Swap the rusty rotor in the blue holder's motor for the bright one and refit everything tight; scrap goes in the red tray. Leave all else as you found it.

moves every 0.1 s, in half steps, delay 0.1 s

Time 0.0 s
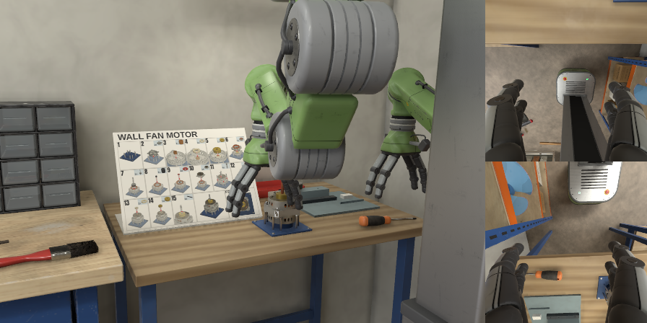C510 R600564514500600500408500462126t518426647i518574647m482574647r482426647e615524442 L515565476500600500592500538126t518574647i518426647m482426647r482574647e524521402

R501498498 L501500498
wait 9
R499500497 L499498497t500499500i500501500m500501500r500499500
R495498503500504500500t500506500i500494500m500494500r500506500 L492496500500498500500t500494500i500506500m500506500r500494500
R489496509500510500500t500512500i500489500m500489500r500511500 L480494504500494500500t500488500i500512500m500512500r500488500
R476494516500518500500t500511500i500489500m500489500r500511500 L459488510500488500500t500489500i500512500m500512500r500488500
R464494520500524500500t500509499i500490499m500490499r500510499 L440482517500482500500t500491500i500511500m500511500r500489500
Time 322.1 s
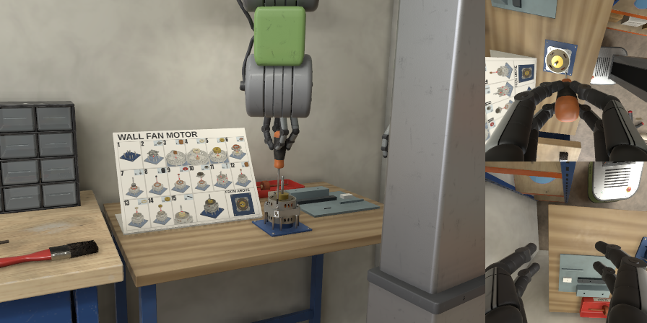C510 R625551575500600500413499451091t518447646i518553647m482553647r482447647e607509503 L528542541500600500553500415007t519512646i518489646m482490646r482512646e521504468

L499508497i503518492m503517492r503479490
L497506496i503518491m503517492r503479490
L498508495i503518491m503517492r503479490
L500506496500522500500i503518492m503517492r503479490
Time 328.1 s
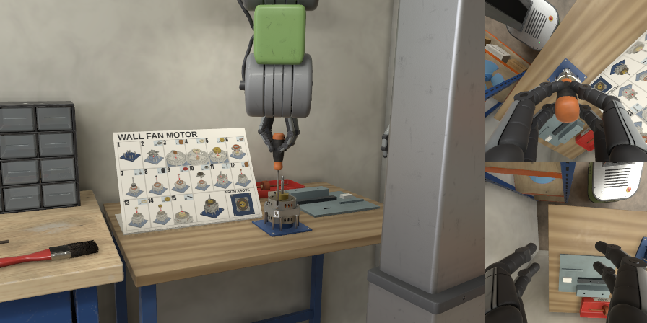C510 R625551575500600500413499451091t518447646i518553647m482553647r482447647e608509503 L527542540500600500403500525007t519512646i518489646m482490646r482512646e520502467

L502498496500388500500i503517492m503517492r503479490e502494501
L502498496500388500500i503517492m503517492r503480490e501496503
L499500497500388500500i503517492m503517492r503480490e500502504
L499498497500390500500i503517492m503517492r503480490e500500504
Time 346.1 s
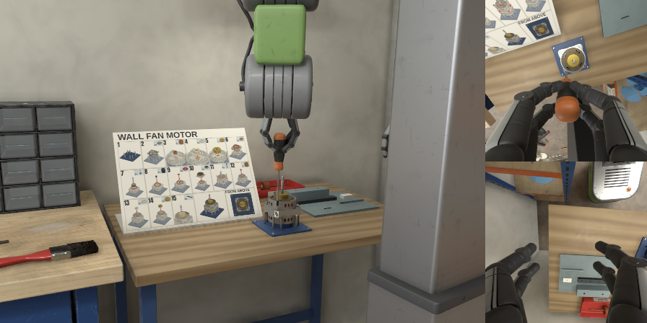C510 R625551575500600500413500451091t518447646i518553647m482553647r482447647e607508503 L527543541500600500595500531007t519513645i518490646m482490645r482512646e520492464

L499500497500388500500i503517492m503517492r503479490
L499500497500388500500i503517492m503517492r503479490
L500498496500388500500i503517492m503517492r503479490
L500498496500388500500i503517492m503517492r503479490
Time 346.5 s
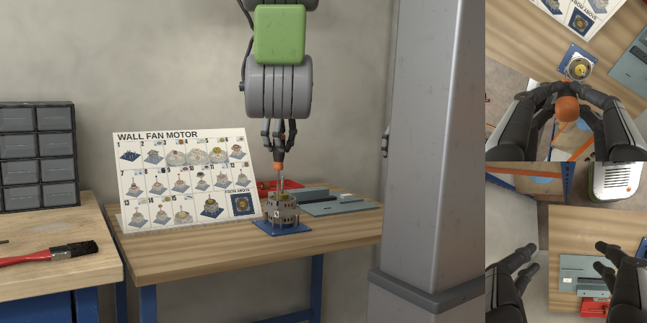C510 R625551575500600500413499451091t518447646i518553647m482553647r482447647e607508503 L527543541500600500542500591007t519513645i518490646m482490645r482512646e520497465

L502498496500390500500i503517492m503517492r503479490
L501498498500390500500i503517492m503517492r503479490
L499498497500388500500i503517492m503517492r503479490
L499498497498388499500i503517492m503517492r503479490
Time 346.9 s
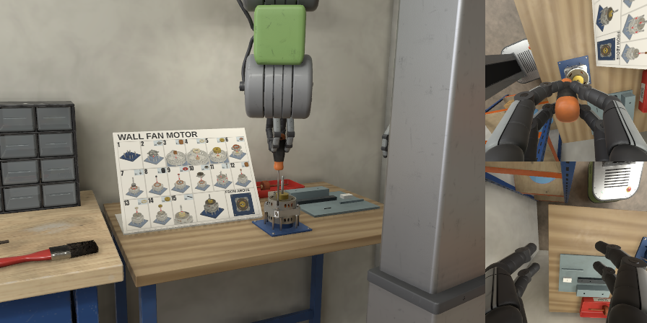C510 R625551575500600500413500451091t518447646i518553647m482553647r482447647e607508503 L527543541500600500462500592007t519513645i518490645m482490645r482512646e520501466

L499498497498388499500i503517492m503517492r503479490e501506507
Re499510502 L499498497500388500500i503517492m503517492r503479490e501498503
L500500496500388500500i503517492m503517492r503479490e503496499
L500500496500388500500i503517492m503517492r503479490
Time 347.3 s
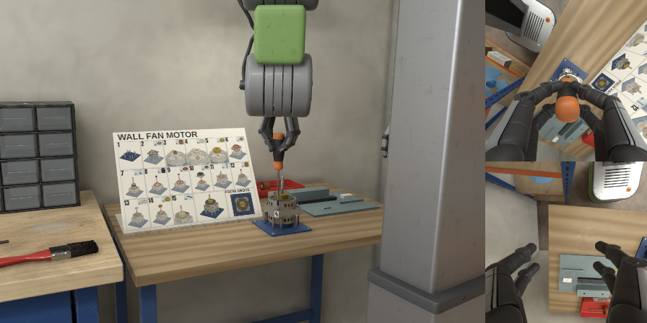C510 R625552575500600500413500451091t518447646i518553647m482553647r482447647e607509503 L527543541500600500406500534007t519513645i518490645m482490645r482512646e520502467

L499498497500388500500i503517492m503517492r503479490e500500504
L499498497500388500500i503517492m503517492r503479490e500496504
L499498497500388500500i503517492m503517492r503479490e500498504
L499498497500388500500i503517492m503517492r503479490e501500503
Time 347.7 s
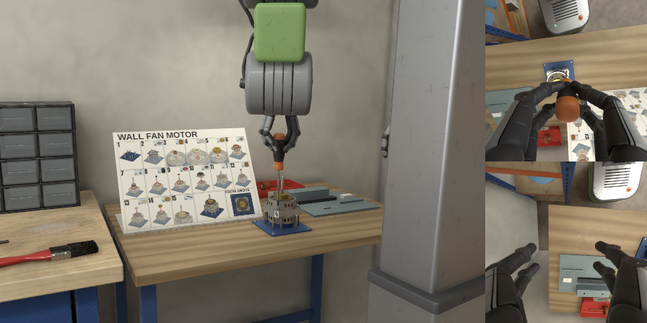C510 R625552575500600500413499451091t518447646i518553647m482553647r482447647e607509503 L527543541500600500411500454007t519513645i518490645m482490645r482512646e520502467

L499498497500398500500i503517492m503517492r503479490
L499502497500412500500i503517492m503517492r503479490e501502503
L499508497500442500500i503517492m503517492r503479490
L500512496i503517492m503517492r503479490
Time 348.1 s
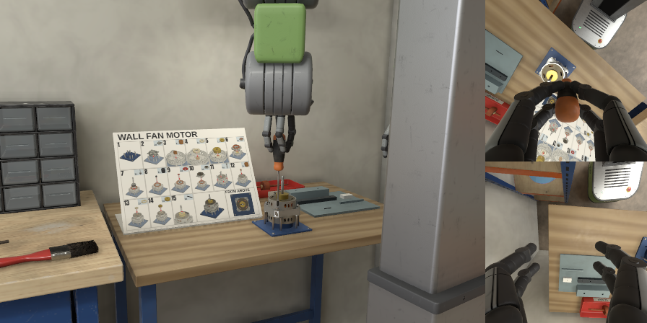C510 R625551575500600500413499451091t518447646i518553647m482553647r482447647e607509503 L527543541500600500462500407007t519513645i518490645m482490645r482512646e521503467

L498510495500518500500i503517492m503517492r503479490
L498504495500552500500i503517492m503517492r503479490
L499504497500550500500i503517492m503516492r503479490
Li503517492m503516492r503479490
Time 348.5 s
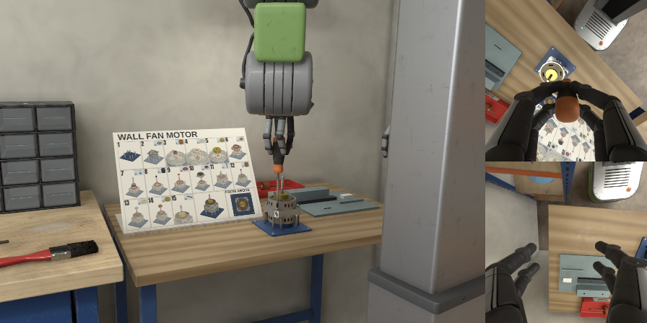C510 R625551575500600500413499451091t518447646i518553647m482553647r482447647e607509503 L527545541500600500447500415007t519513645i518490645m482490645r482512646e520503467

Li503517492m503517492r503479490
Li503517492m503517492r503479490
L498504495500504500500i503517492m503517492r503479490
L498504495500534500500i504517492m503516492r503479490
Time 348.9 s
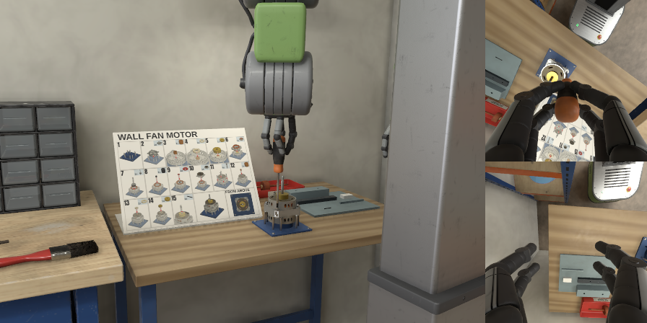C510 R625552575500600500413499451091t518447646i518553647m482553647r482447647e607509503 L527545541500600500442500418007t519513645i518490645m482490645r482512646e521503467

L500504496500578500500i504517492m503516492r503479490e500484496
L500504496500606500500i504517492m504517492r503479490
L500504496500614500500i504517492m504517492r503479490
L498504495500614500500i504517492m504517492r503479490
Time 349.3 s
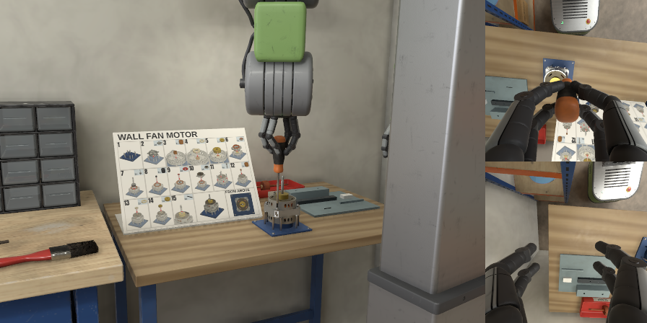C510 R625551575500600500413499451091t518447646i518553647m482553647r482447647e607509503 L527545541500600500404500472007t519513645i518490645m482490645r482512646e520499466

L498504495500614500500i504517492m504516492r503479490
L498504495500614500500i504517492m504516492r503479490
L500504496500614500500i504517492m504517492r503479490e499474497
L500504496500616500500i504517492m504517492r503479490
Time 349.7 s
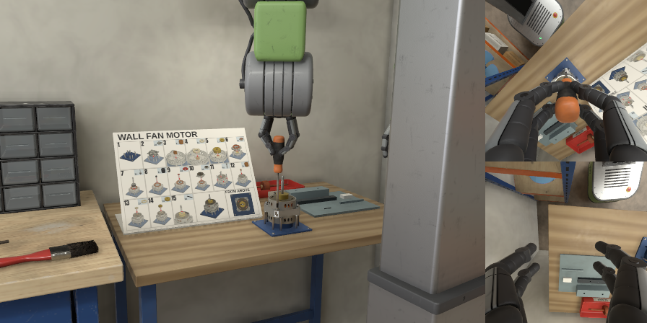C510 R625551575500600500413499451091t518447646i518553647m482553647r482447647e607509503 L527545541500600500409500542007t519513645i518490645m482490645r482512646e520496465

L498504495500616500500i504517492m504516492r503479490
L498504495500614500500i504517492m504516492r503479490e500494500
L498504495500614500500i504517492m504516492r503479490e501502503
L500504496500614500500i504517492m504516492r503479490
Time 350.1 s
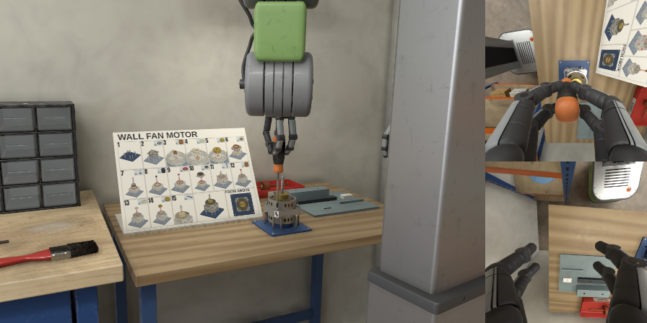C510 R625551575500600500413500451091t518447646i518553647m482553647r482447647e607509503 L527545541500600500481500598007t519513645i518490645m482490645r482512646e520492464

Re501498503 L500504496500614500500i504517492m504516492r503479490e501504503
L498504495500614500500i504517493m504516493r503479490
Re499498502 L497504496500614500500i504517493m504516493r503479490e499504502
Re499496502 L497504496500614500500i504517493m504516493r503479490e500506504
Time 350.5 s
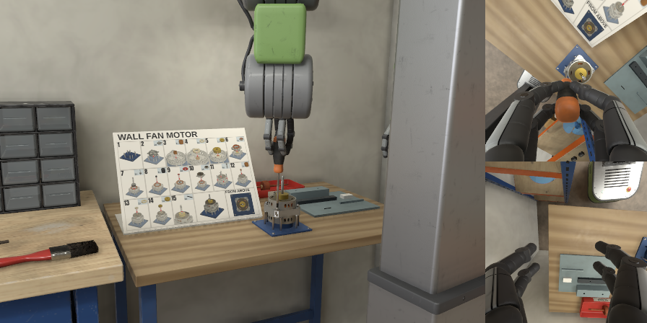C510 R625551575500600500413500451091t518447646i518553647m482553647r482447647e607508503 L527545541500600500559500581007t519513645i518489646m482490645r482512646e520492464

L497504496500614500500i504517492m504517492r504479490
L500504496500614500500i504517492m504517492r504479490
L500504496500614500500i504517492m504517492r504479490
L500504496500606500500i504517492m504516492r504479490
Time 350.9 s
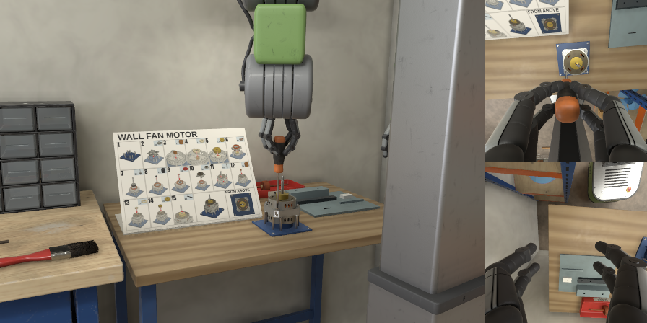C510 R625551575500600500413499451091t518447646i518553647m482553647r482447647e607508503 L527545541500600500599500511007t519513645i518490646m482490645r482512646e520490464

L497504496500592500500i504517492m504516492r504479490
L499496497500562500500i504517492m504516492r504479490
L499488497i504517492m504516493r504479490
L499486497500474500500i504517492m504516493r504479490
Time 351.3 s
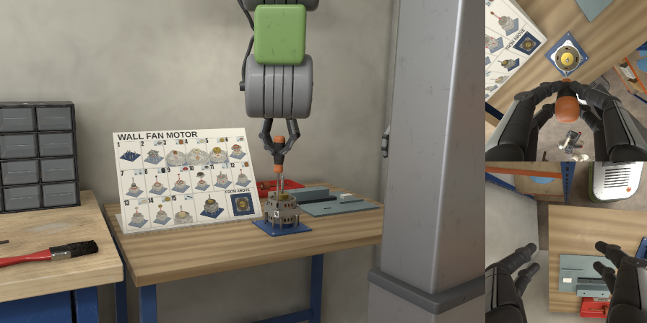C510 R625551575500600500413499451091t518447646i518553647m482553647r482447647e607508503 L527544541500600500594500466007t519513645i518490646m482490645r482512646e520487464

L500490496500424500500i504517492m504516493r504479490
L500496496500396500500i504517492m504517492r504479490
L498498495500388500500i504517492m504517492r504479490
L498498495500388500500i504517492m504517492r504479490
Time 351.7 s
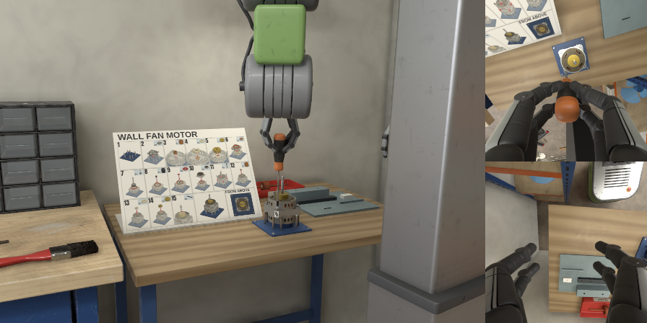C510 R625551575500600500413499451091t518447646i518553647m482553647r482447647e607508503 L527543541500600500595500532007t519513645i518489646m482490645r482512646e520491464

L500498496500388500500i504517492m504517492r504479490
L502498496500388500500i504517492m504517492r504479490
L502498496500388500500i504517492m504517492r504479490
L499498497500388500500i504517492m504517492r504479490
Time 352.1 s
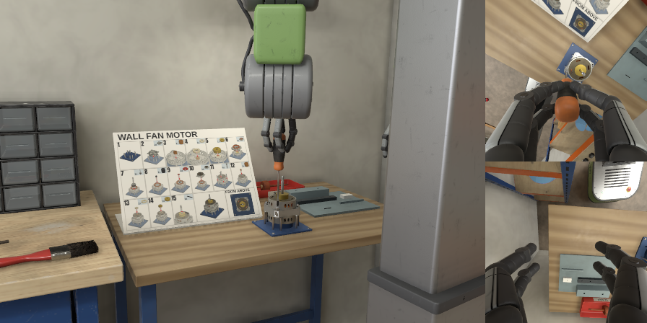C510 R625551575500600500413499451091t518447646i518553647m482553647r482447647e607508503 L527543541500600500540500592007t519513645i518489646m482490645r482512646e520495465

L499498497500388500500i504517492m504517492r504479490
L499498497500388500500i504517492m504517492r504479490
L500498496500388500500i504517492m504517492r504479490
L500498496500388500500i504517492m504517492r504479490
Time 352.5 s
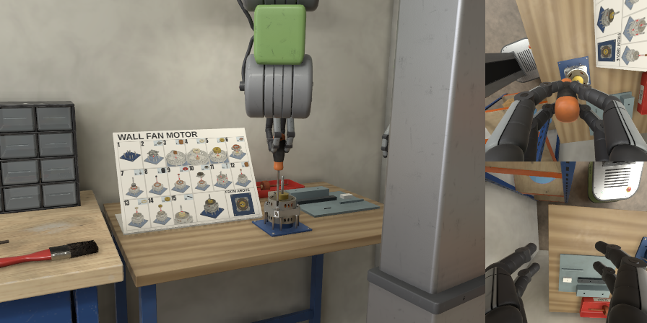C510 R625551575500600500413500451091t518447646i518553647m482553647r482447647e607508503 L527543541500600500459500591007t519513645i518489646m482490645r482512646e520500466

L499500497500390500500i504517492m504517492r504479490
L499500497500390500500i504517492m504517492r504479490e501508507
L499498497500388500500i504517492m504517492r504479490
Re500510504 L501498498500388500500i504517492m504517493r504479490e500494504
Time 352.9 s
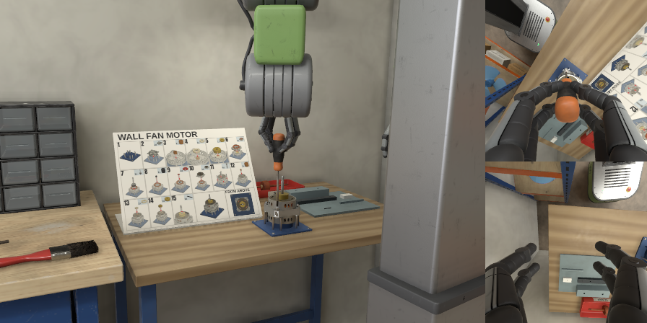C510 R625551575500600500413499451091t518447646i518553647m482553647r482447647e607508503 L527543541500600500405500532007t519513645i518489646m482490645r482512646e521503467

L499498497500388500500i504517492m504517493r504479490
L499498497500388500500i504517492m504517492r504479490e499496502
L499498497500388500500i504517492m504517492r504479490e499498502
L500498496500388500500i504517492m504517492r504479490e499498502
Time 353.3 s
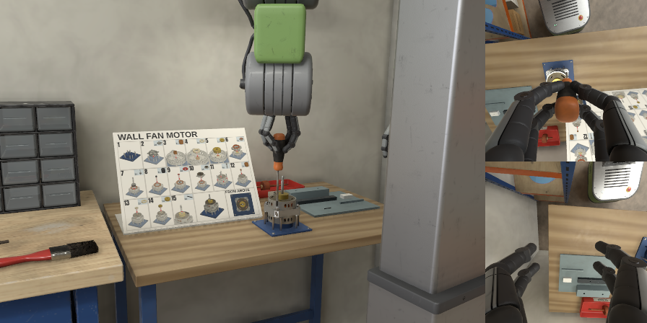C510 R625551575500600500413500451091t518447646i518553647m482553647r482447647e608509503 L527543541500600500412500452007t519513645i518489646m482490646r482512646e521502467

L499498497500388500500i504517492m504517492r504479490e499500502
L499500497501398498500i504517492m504517492r504479490
L497504496500412500500i504517492m504517492r504479490e500504500
L497506496500442500500i504517492m504517492r504479490
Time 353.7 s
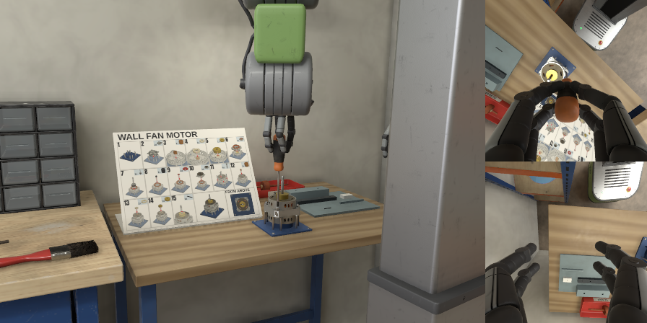C510 R625551575500600500413499451091t518447646i518553647m482553647r482447647e608509503 L527543541500600500469500405007t519513645i518489646m482490646r482512646e520503467

L499510497i504517492m504517492r504479490
L500510496502518501500i504517492m504517492r504479490
L500504496502552501500i504517492m504517492r504479490e500490496
L500504496500550500500i504517492m504517492r504479490
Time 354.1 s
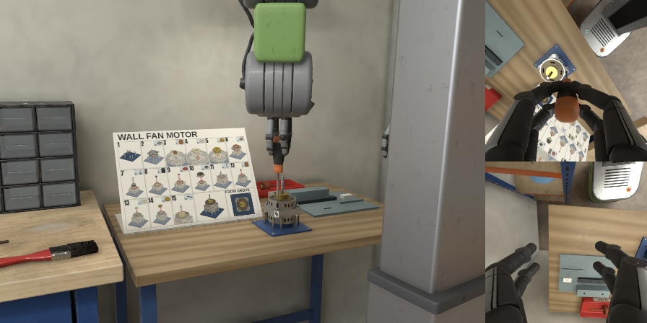C510 R625551575500600500413499451091t518447646i518553647m482553647r482447647e608509503 L527545541500600500462500407007t519513645i518490646m482490646r482512646e520503467

Li504517492m504517492r504479490
Li504517492m504517492r504479490
L499504497500502500500i504517492m504517492r504479490
L499504497500504500500i504517492m504517492r504479490
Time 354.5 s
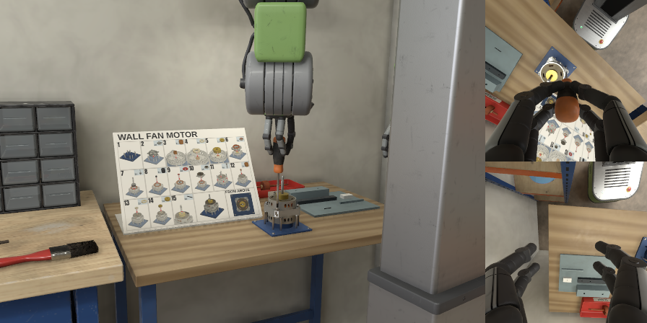C510 R625551575500600500413500451091t518447646i518553647m482553647r482447647e608509503 L527545541500600500453500412007t519513645i518490646m482490646r482512646e520502466

L500504496500534500500i504517492m504517492r504479490
L498504495500578500500i504517492m504517492r504479490
L498504495498606499500i504517492m504517492r504479490
L498504495498614499500i504517492m504517492r504479490
